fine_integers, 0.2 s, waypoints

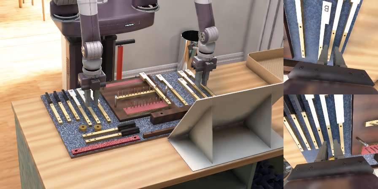R 458 -211 926, 0 0 -100, 0 100 0, 22. L 464 275 922, 0 0 -100, 0 100 0, 21. Base. Camera 1899 -732 1919, -76 39 -53, 42 91 6
45825,-21145,92615,-21,-31408,-5,2150,46351,27454,92157,-8,-31379,73,2114,0,0,0

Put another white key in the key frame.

45841,-21117,92609,1,-31407,-2,2150,46290,27467,91797,-1,-31404,-3,2114,58,25,0
